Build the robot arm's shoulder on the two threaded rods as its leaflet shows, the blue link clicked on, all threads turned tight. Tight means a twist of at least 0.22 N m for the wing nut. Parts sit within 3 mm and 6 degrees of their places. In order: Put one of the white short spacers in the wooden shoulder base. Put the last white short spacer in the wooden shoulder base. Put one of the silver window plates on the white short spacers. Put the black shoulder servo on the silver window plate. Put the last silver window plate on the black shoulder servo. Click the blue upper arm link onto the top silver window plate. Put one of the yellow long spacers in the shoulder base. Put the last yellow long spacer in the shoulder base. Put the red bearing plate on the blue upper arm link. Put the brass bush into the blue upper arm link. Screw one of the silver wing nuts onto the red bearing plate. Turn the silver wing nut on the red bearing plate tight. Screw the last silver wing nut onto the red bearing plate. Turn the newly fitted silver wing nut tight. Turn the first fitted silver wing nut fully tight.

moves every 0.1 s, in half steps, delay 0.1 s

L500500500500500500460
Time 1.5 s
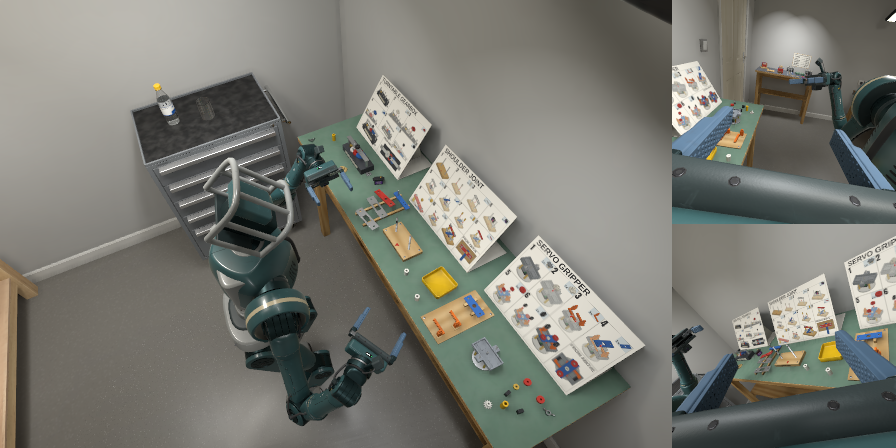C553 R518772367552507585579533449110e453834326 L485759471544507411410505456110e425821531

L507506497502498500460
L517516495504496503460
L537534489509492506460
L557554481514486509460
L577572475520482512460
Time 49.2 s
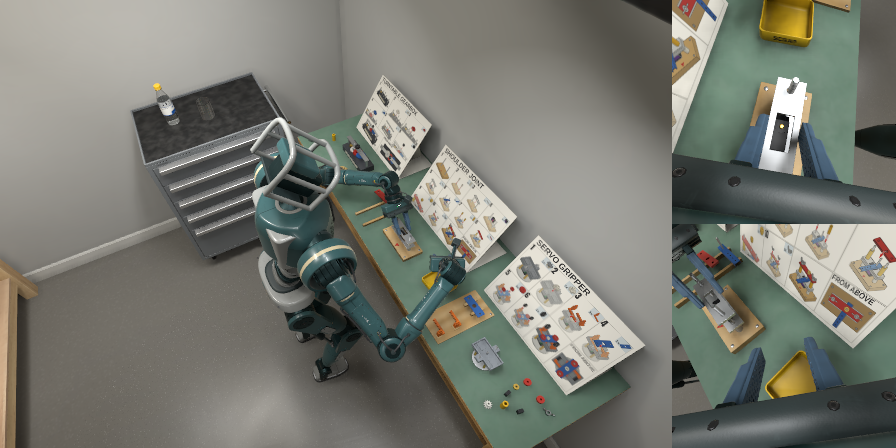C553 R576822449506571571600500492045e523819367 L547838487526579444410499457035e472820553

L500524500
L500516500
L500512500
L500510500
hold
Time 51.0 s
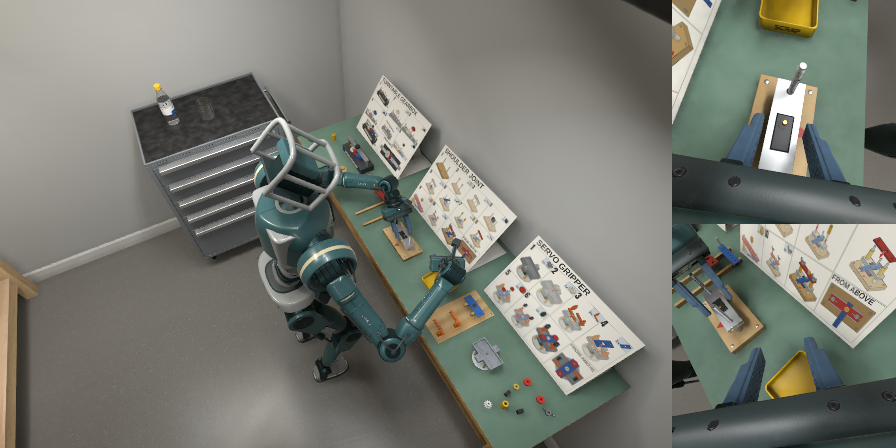C553 R576822449506571571600500492045e523819367 L547843487526579444410500457045e470822552

L496448507499486502488
L488434517502464501500
L481434528504444501500
L478448535503432503500e486502510
L480464538501428504500
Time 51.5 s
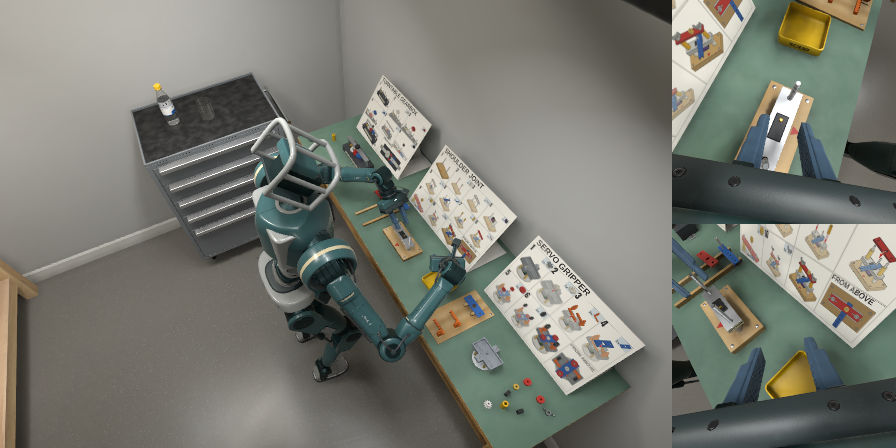C553 R576822449506570571600500492045e523819367 L545828491538580453423500436033e470818556

L481478540501426504500
L480484544501424504500e503498499
L482488545501424504500e513478512
L484492545500426506500e524458524
L487498548500426506500e528448524
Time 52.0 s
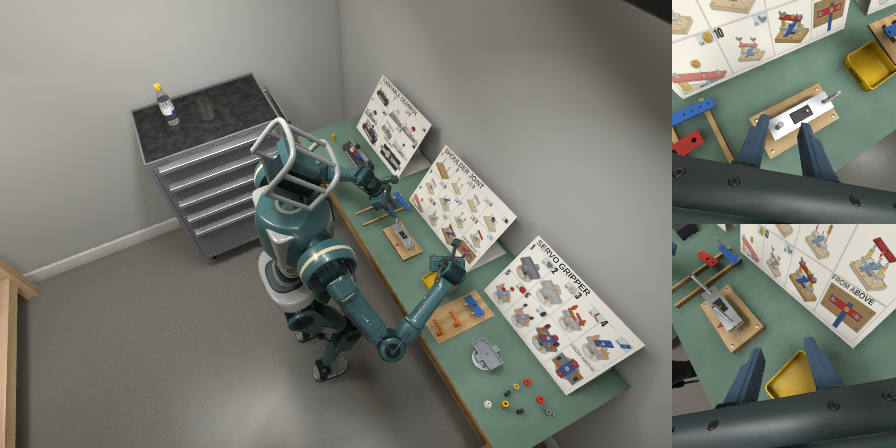C553 R576822449506570571600500492045e523819367 L540822501555582484474499403033e470818557

L491500549498426506500e529446520
L493502550498426506500e531444514
L496504553498426506500e532446510
L500506554496424505500e529446509
L503508556496424505500e527442508
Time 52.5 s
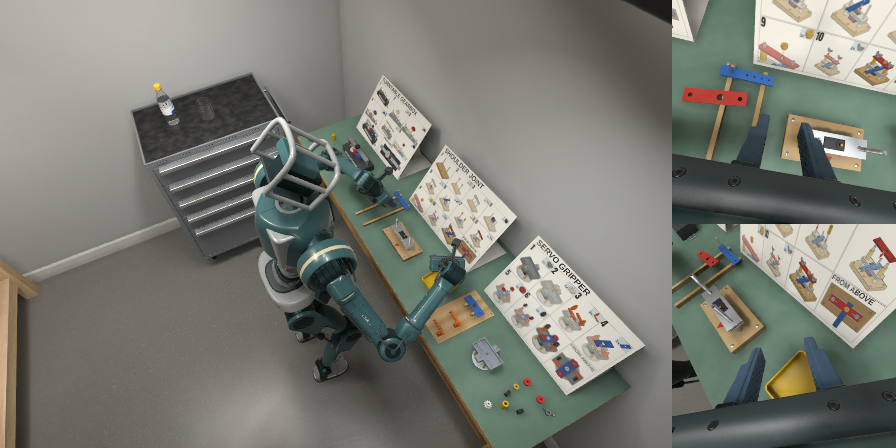C553 R576822449506571571600500492045e523819367 L537821515547584525548499412033e477804562

L507510557497426503500e524436510
L511514558495426503500e520440509
L515516559495426503500e518452502
L518520556495426503500e518458497
L522524557493426502500e519460493
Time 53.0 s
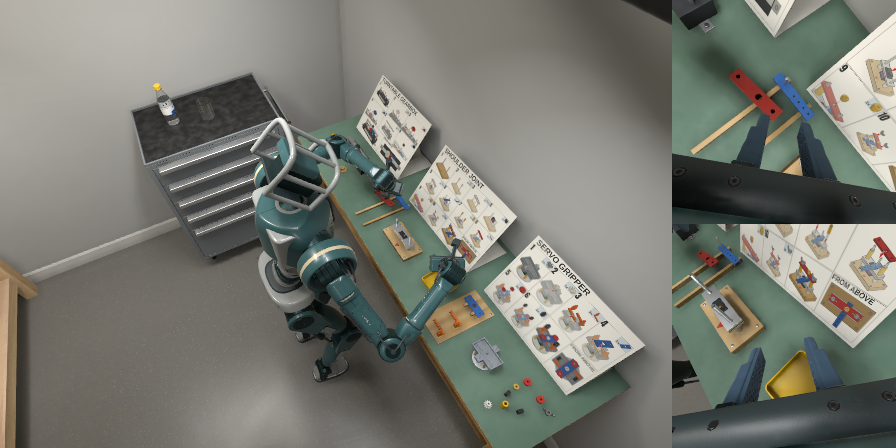C553 R576823449506571571600500492045e523819367 L539824531519587546593499463033e483789564

L524528556494428500500e517460493
L524534551496432499500e521464486
L522538545496440499500e520474483
L520542536496452499500e513486485
L514540528498466499500e511494487
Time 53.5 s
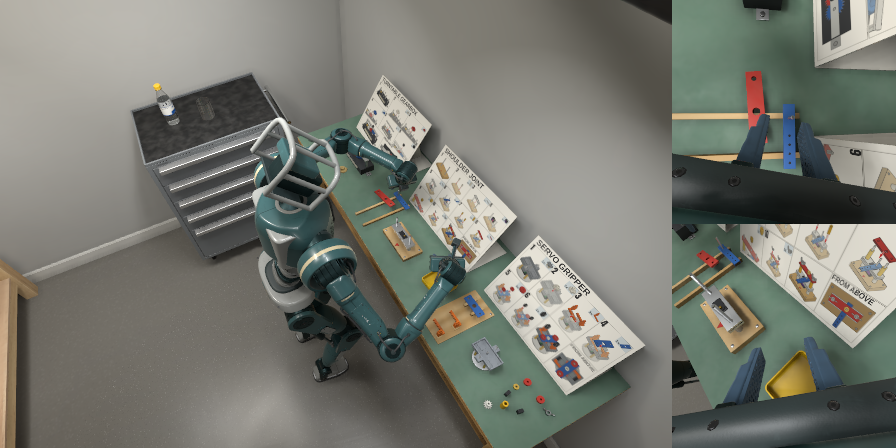C553 R576822449506571571600500492045e523819367 L545833545488589545596500527033e489779561

L508532513498484499500
L503520505499494497500
L500510500
hold
hold
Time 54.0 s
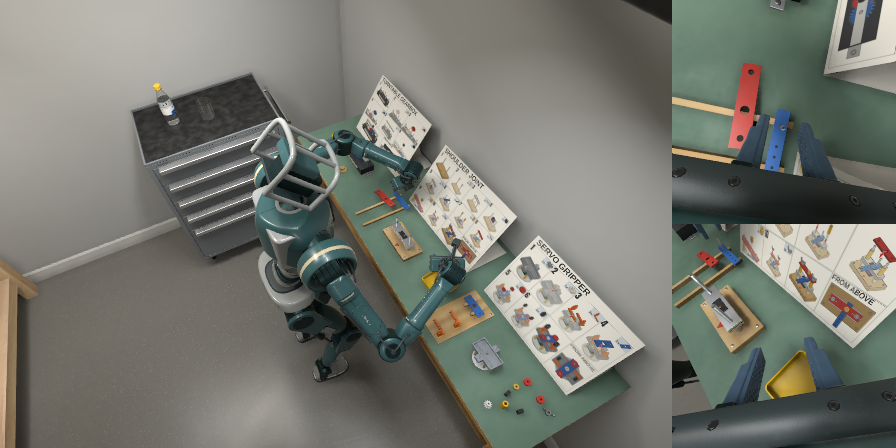C553 R576822449506571571600500492045e523819367 L547840549481589541590499543033e490780559

hold
L501506504501502503500
L500516506
L501532504
L502542501
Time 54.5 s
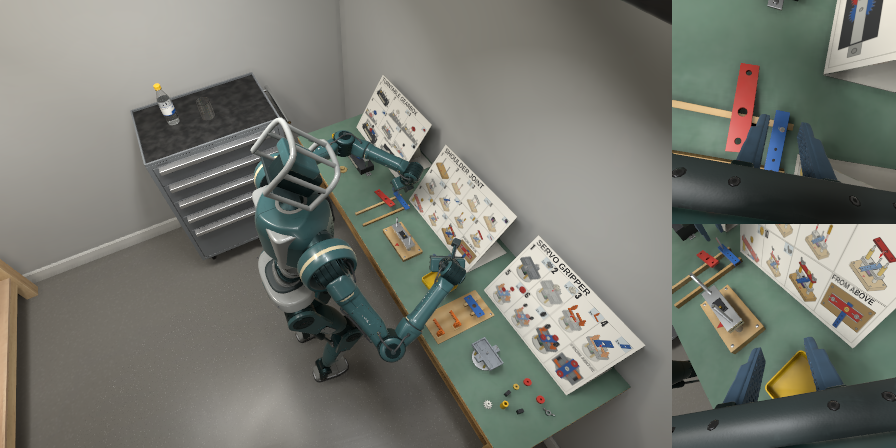C553 R576822449506571571600500492045e523819367 L547842550481589542591500542033e490780559

L501546498
L501542498
L500530500
L500518500
hold
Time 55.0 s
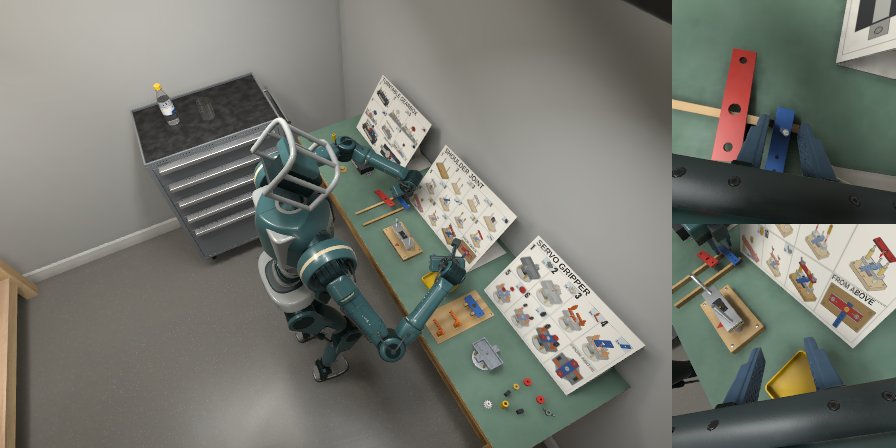C553 R576822449506571571600500492045e523819367 L547852550481589542591500542033e491786557

L500502500
L500500500500500500467
hold
hold
hold
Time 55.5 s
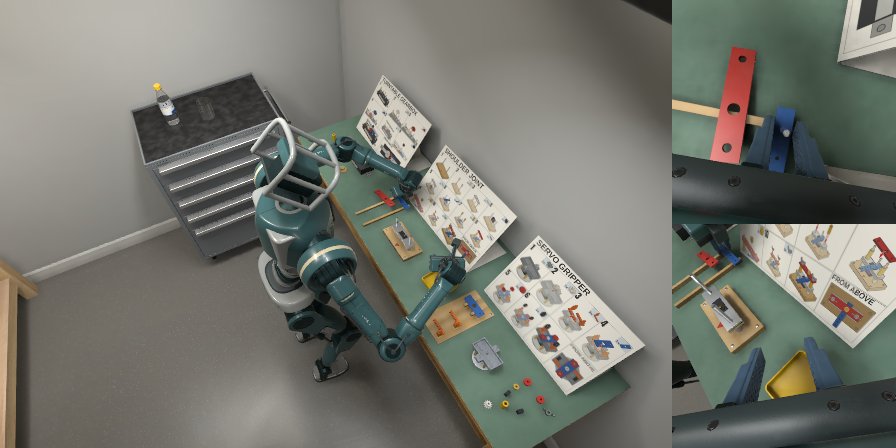C553 R576822449506571571600500492045e523819367 L547853550481589542591500542022e491786556

hold
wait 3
L500490500
L500476500
L506460494500506500500
L518448483500514500500
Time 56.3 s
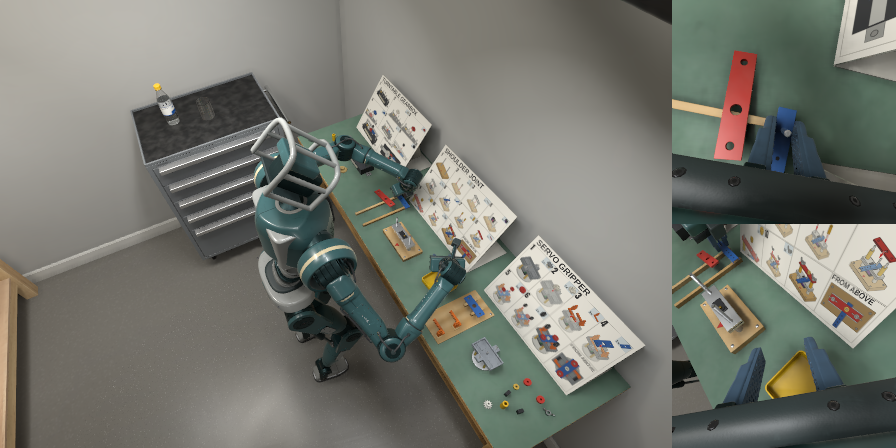C553 R576822449506571571600500492045e523819367 L547850550481589542591500542019e491785557

L538440460500528500500
L556438436500542500500
L566446418500556500500
L566456405500566500500
L548468395500572500500
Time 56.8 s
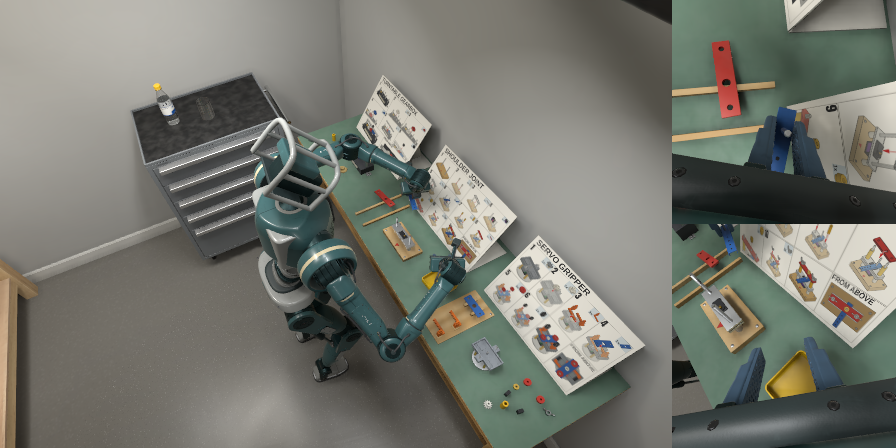C553 R576822449506571571600500492045e523819367 L559836537494589545599500512019e497777550

L526478391501574498500
L496486392501574498500
L467494393500572500500
L442500398499568502500
L427506406499562502500
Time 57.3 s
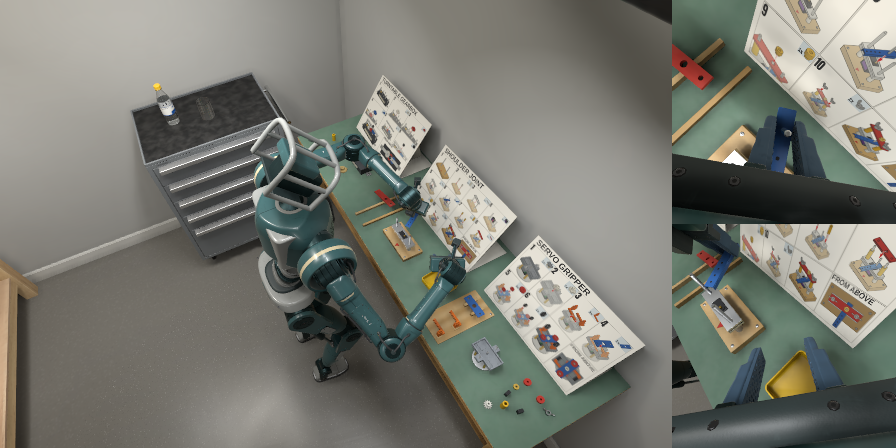C553 R576822449506571571600500492045e523819367 L562830508525589539585500447019e500772543

L421512417499554502500
L422518427499548502500
L435522442499538502500
L451524457498528499500
L470524474498516499500
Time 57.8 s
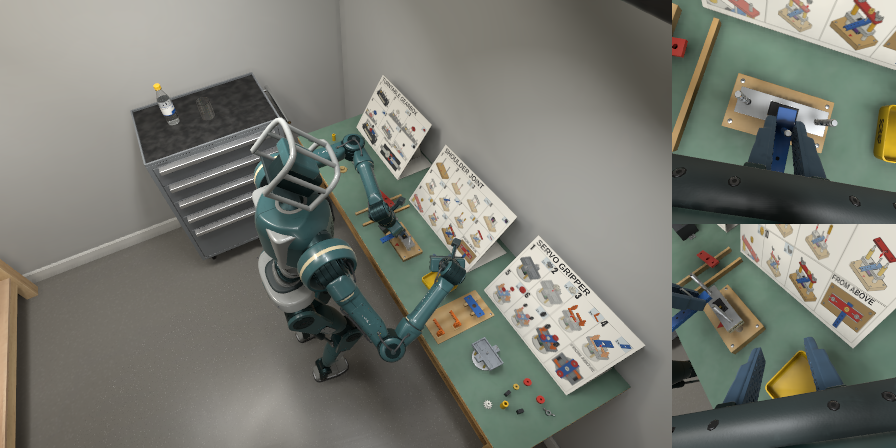C553 R576822449506570571600500492045e523819367 L542834485540589522547501412019e500774545

L485520489499508502500
L495510496e501500496
Le501496496
L500500500
hold
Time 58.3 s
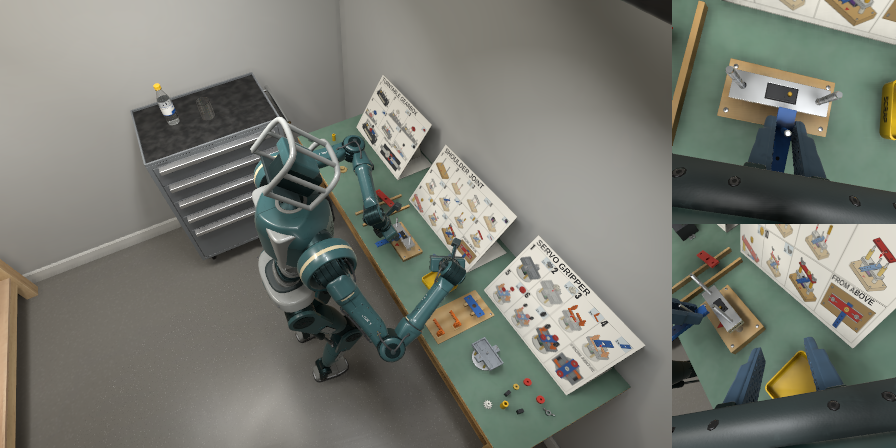C553 R576822449506570571600500492045e522819367 L539837483541589519542500409019e500775544

L502500501
L510500503
L517500507
L529502513498498499500
L539502516
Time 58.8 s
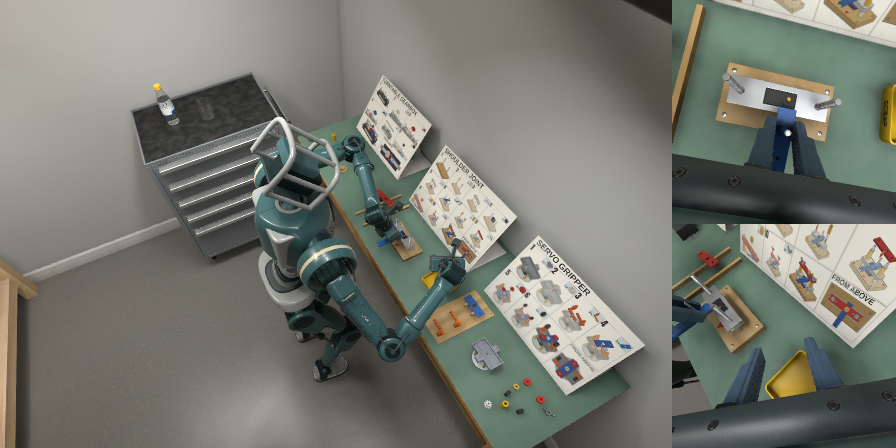C553 R576822449506570571600500492045e522819367 L541838484541589519542500409019e500775545

L539506516
L531508514
L518510508
L506510502
L500508500
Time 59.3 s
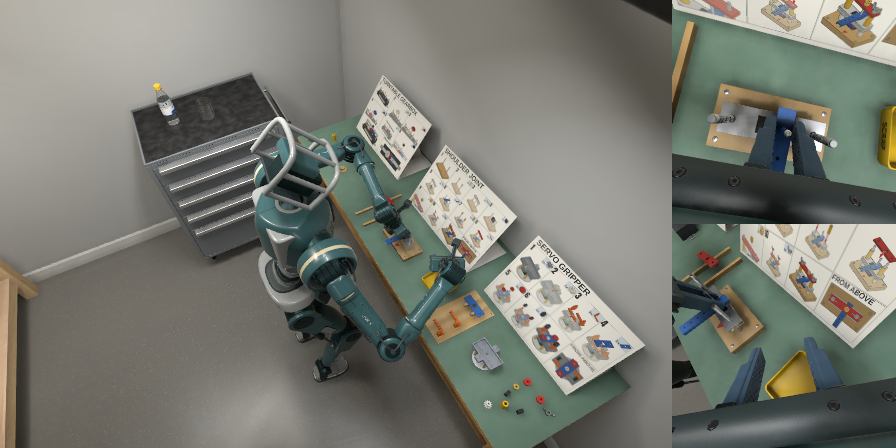C553 R576822449506571571600500492045e522819367 L549840487541589519543500410019e499776545

L500506500
L500506500
L500506500
hold
hold
L500508500
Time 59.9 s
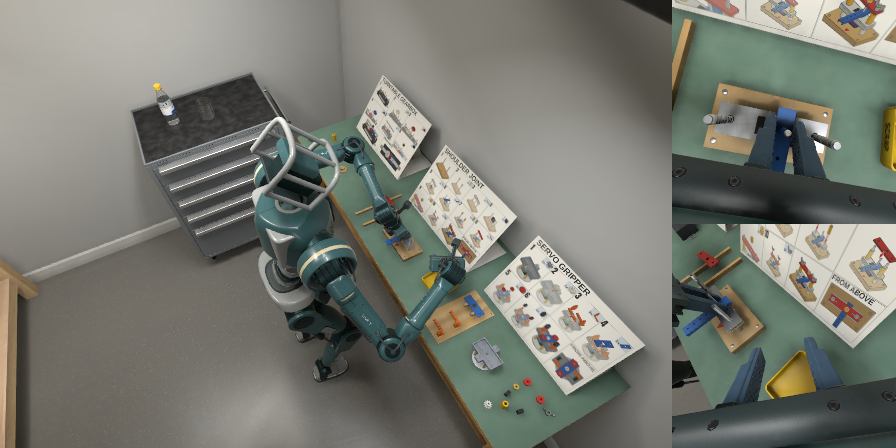C553 R576822449506570571600500492045e522819367 L549841487541589519543500410019e499777545

L498514499
L498518499
L500524500
hold
hold
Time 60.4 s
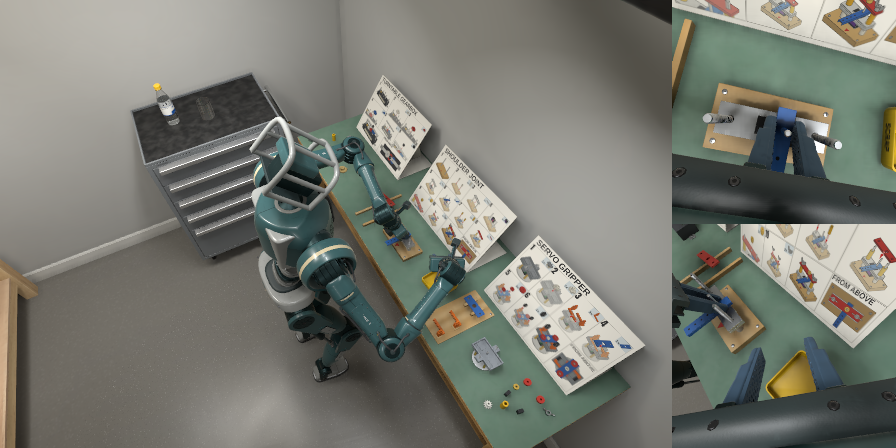C553 R576822449506570571600500492045e522819367 L549841487542589520543500410019e499777545

L500516500
L500510500
L500504500
L500500500
hold
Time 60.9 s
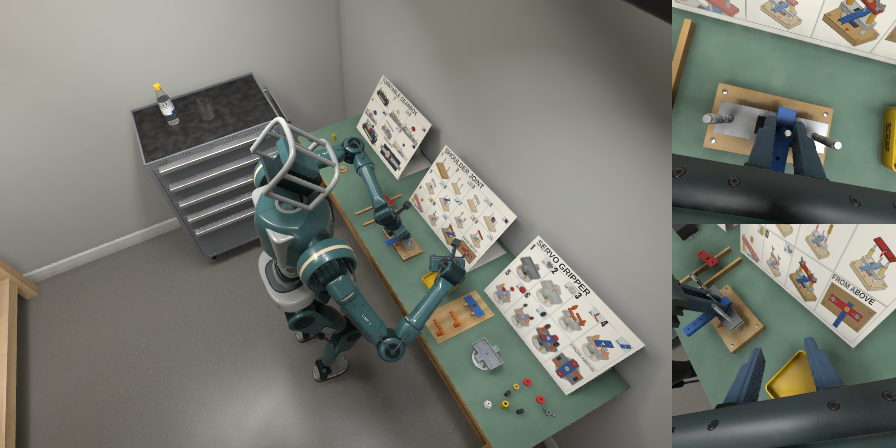C553 R576823449506570571600500492045e522819367 L549841487541589519543500410019e499777545

L500502500
hold
hold
L500502500500498500510
hold
L500502500500500500500
